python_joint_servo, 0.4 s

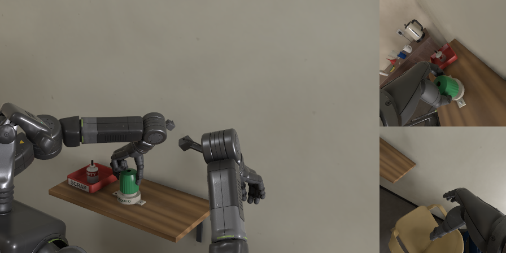R joints 138 79 -80 108 -86 100 -150, 410 -399 228, 0 0 -100, 100 0 0, 96, tips 15 -12 123, 21 106 124, 4 106 125, -13 107 122, -28 104 102. L joints 118 -4 -107 46 88 -116 130, 609 74 74, 0 0 -100, -2 -100 0, 50, tips 15 -13 124, 24 -78 125, 7 -78 126, -10 -43 56, -22 -42 51. Torso joints 176. Base. Camera -732 -1006 962, 78 50 -38, 56 -83 4
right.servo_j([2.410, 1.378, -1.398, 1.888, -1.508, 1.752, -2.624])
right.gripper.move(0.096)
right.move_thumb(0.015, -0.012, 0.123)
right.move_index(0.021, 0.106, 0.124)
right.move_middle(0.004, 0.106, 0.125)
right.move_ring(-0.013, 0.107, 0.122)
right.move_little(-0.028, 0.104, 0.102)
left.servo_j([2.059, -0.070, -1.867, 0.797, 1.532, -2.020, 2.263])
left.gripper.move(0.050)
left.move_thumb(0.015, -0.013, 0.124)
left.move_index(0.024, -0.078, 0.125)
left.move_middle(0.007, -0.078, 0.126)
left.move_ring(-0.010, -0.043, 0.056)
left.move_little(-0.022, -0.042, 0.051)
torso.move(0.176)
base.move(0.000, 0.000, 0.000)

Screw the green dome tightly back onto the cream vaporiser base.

left.servo_j([2.056, -0.066, -1.864, 0.802, 1.532, -2.015, 2.268])
left.gripper.move(0.036)
left.move_thumb(0.016, -0.041, 0.118)
left.move_index(0.022, -0.065, 0.123)
left.move_middle(0.007, -0.063, 0.122)
left.move_ring(-0.011, -0.043, 0.056)
left.move_little(-0.021, -0.041, 0.051)
